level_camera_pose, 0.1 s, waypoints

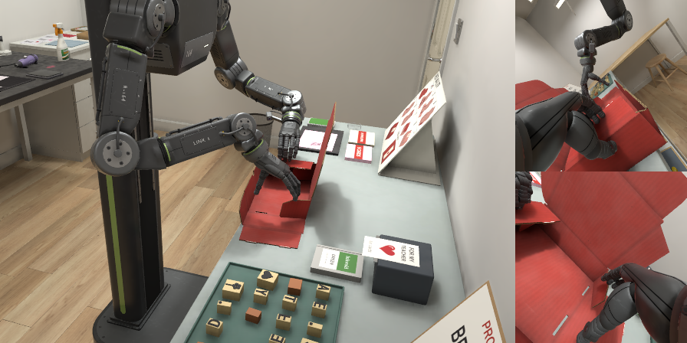R 74 556 1022, 2 100 -1, 100 -2 -9, 81, tips 13 -10 103, 18 88 105, 3 91 104, -11 89 102, -23 87 86. L 103 558 1244, -6 91 -41, 14 41 90, 40, tips 13 -13 104, 18 -66 105, 3 -65 105, -11 -66 102, -23 -68 92. Base. Camera 1430, 2 44 90, 100 -5 0
R519639505502600499600498491081t500500500i500500500m500500500r500500500l500500500 L526640561494591459514541590040t500500500i500500500m500500500r500500500l500500500 B500500500

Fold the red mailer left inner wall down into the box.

R517641506500600500600500491080m501497501r500499500l500500501 L526640561493591458514542590039t500499500m500503500l500499500 B500501501
